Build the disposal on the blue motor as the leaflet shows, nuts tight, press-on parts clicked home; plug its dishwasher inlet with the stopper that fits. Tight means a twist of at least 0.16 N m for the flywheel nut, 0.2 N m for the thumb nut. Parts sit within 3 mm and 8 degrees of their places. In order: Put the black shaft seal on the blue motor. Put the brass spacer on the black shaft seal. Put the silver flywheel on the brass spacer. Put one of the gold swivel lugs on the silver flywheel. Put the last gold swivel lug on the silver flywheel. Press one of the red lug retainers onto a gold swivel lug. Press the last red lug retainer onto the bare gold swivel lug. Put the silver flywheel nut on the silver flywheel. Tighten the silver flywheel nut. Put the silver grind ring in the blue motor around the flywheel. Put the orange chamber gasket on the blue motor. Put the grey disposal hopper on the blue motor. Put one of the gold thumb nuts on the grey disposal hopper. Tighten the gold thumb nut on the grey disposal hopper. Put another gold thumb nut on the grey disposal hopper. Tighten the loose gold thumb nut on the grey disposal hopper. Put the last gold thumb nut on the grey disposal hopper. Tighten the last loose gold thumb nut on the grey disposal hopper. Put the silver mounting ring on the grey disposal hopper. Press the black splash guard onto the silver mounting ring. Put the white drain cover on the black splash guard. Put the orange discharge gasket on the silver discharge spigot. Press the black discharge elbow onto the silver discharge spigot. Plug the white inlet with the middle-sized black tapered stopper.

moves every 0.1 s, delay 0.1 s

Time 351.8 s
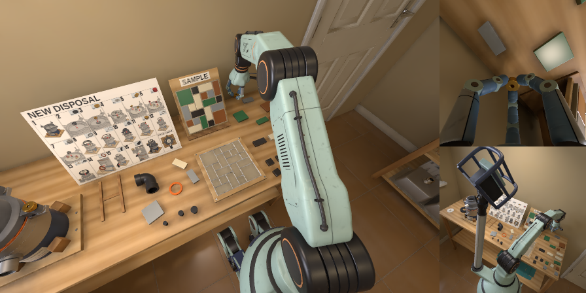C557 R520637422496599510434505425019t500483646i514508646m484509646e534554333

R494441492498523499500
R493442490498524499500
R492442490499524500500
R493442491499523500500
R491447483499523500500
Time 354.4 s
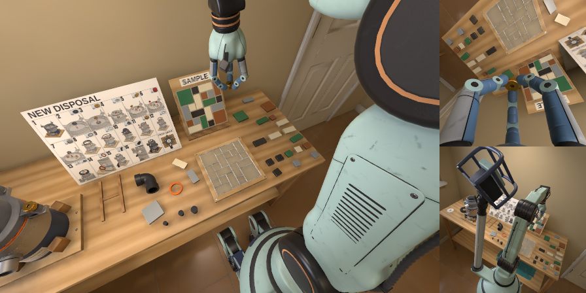C557 R506577357510599505418506557019t500483646i514508646m484509646e536508276

hold
B500502500
Rt499507497i492496496m510493495 B500504500
B500506500
Ri493496496 B500508500
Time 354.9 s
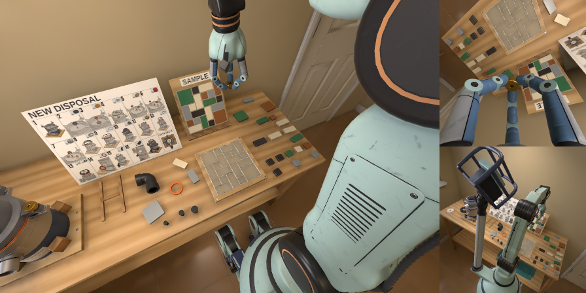C557 R506577357510599505418506557019t500482646i514508646m483509646e536508276

B500510500
B500512500
B500514500
B500515501
B500517501
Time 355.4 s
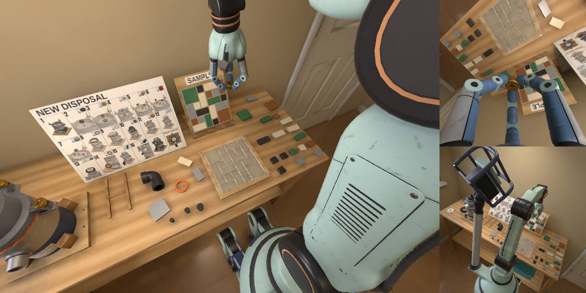C557 R506577357510599505418506557019t500482646i514508646m483509646e536508276

B500519500
B500521500
B500522500
B500524500
B500526500
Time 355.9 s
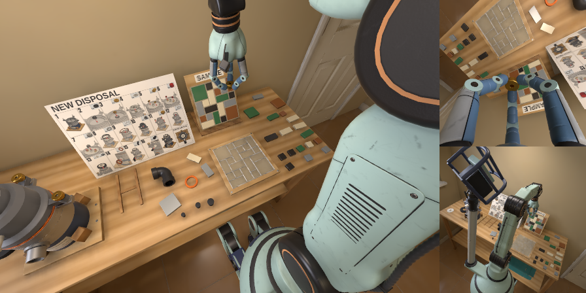C557 R506577357510599505418506557019t500482646i514508646m483509646e536508276

B500528501
B500529501
B500530501
B500531500
B500532500
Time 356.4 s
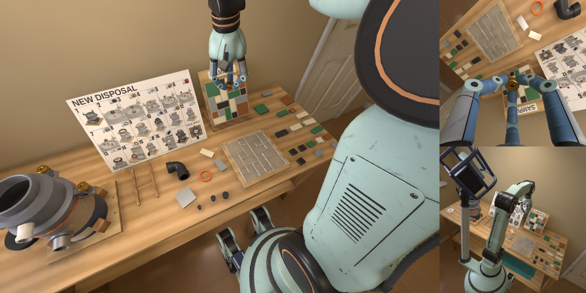C557 R506577357510599505418506557019t500482646i514508646m483509646e536508276

B500534500
B500535501
B500536501
B500537501
Rt499508497i493496497 B500537500
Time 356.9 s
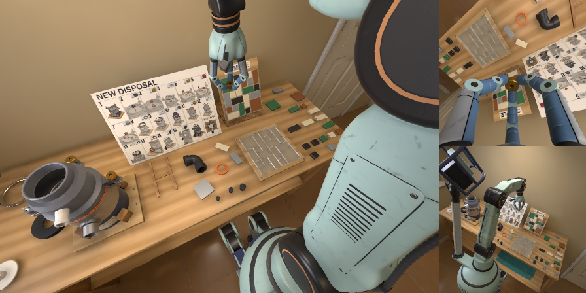C557 R506577357510599505418506557019t500482646i514508646m483509646e536508276

B500538500
B500539501
B500540501
B500540501
B500540500
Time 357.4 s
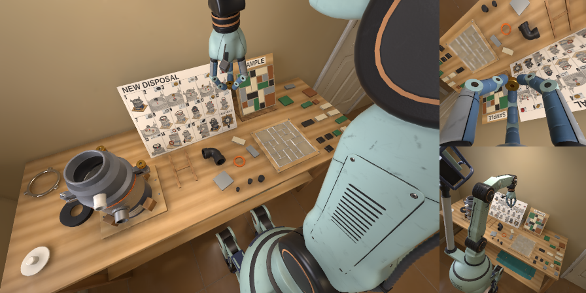C557 R506577357510599505418506557020t500482646i515508646m483509646e537508276

B500541500
B500541501
B500541501
B500542501
B500541500
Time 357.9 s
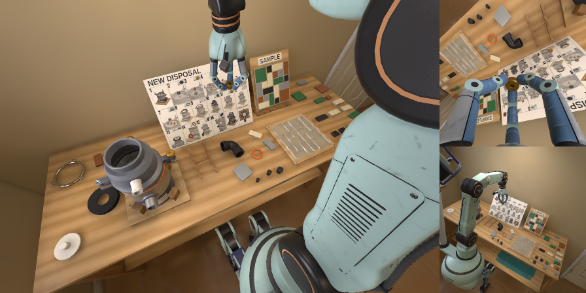C557 R506577357510599505418506557020t500482646i515508646m483509646e536508276

B500541500
B501540501
B501540501
B500539501
B500539500
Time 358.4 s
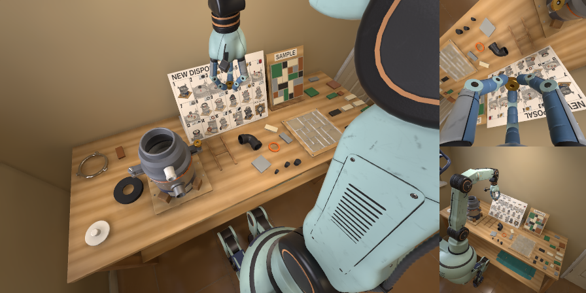C557 R506577357510599505418506557020t500482646i515508646m483509646e536508276

B500538500
B500537501
B500537501
B500536501
B500534500
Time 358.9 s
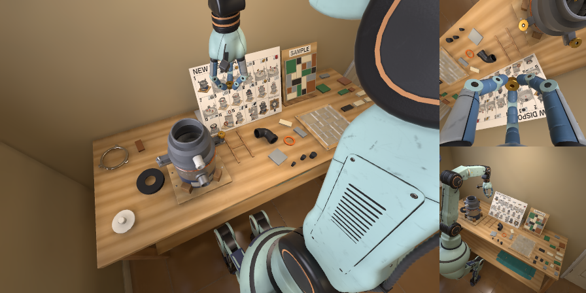C557 R506577357510599505418506557020t500482646i515508646m483509646e536508276

B500533500
B500532500
B500531501
B500529501
B500528501
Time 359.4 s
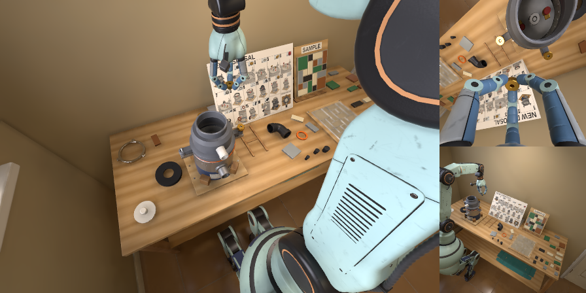C557 R506577357510599505418506557020t500482646i515508646m483509646e537507276

B500527500
B500525500
B500524500
B500522500
B500520500
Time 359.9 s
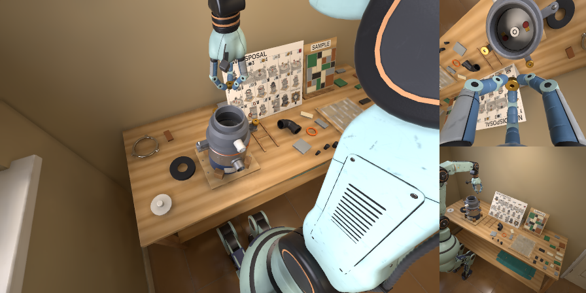C557 R506577357510599505418506557020t500482646i515508646m483509646e536508276

B500518501
B500516501
B500514500
B500513500
B500511500
